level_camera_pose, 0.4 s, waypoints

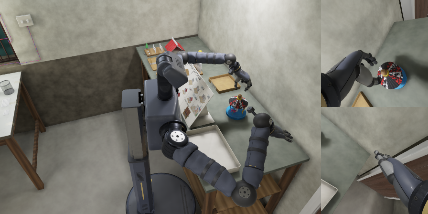R 499 967 788, 0 100 -1, 94 0 35, 28, tips 56 104 74, 27 141 101, 4 153 102, -18 145 98, -40 120 89. L 503 1045 1307, 0 100 0, -96 0 29, 44, tips 15 -17 124, 24 -75 125, 6 -78 125, -10 -40 66, -22 -39 60. Base. Camera 1273, -2 68 74, 100 3 0
R625742447500600499594500535028t500500500i500500500m500500500r500500500l500500500 L626761577500600500404500529044t500500500i500500500m500500500r500500500l500500500 B500500500

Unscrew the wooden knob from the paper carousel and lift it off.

R621759470500600500584500554028i500503496l500502497 L626763577500600500429500570030t501489498i499507499m501507498r500499498l501499498
